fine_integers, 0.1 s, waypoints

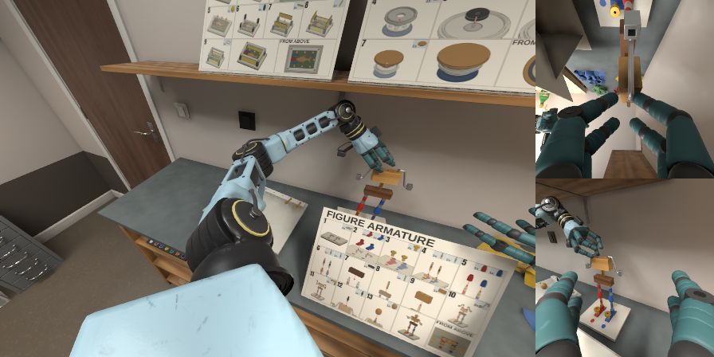R 642 164 337, 21 98 -8, 98 -21 0, 112, tips 19 -66 131, 19 66 131, -19 66 131, -19 -66 131. L 588 433 328, 61 -49 -63, 62 79 -2, 17, tips 19 17 131, 19 -16 131, -19 -14 131, -19 14 131. Base. Head 72 38. Camera 80 85 652, 23 75 -62, 95 -30 0
64234,16386,33732,-14292,-11527,-13131,11170,1859,-6596,13111,1857,6592,13112,-1857,6582,13117,-1857,-6589,13113,58785,43281,32843,7365,21539,-3748,1665,1886,1724,13085,1857,-1561,13120,-1857,-1426,13113,-1857,1423,13079,0,0,0,12645,6685

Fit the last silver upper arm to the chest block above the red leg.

64233,16446,33710,-14380,-11460,-13210,11170,1859,-6583,13117,1857,6567,13123,-1857,6567,13123,-1857,-6567,13123,58609,43349,33618,7181,20976,-3937,1515,1822,1700,13103,1857,-1419,13118,-1857,-1452,13110,-1857,1449,13075,16,-17,-1,12578,6691
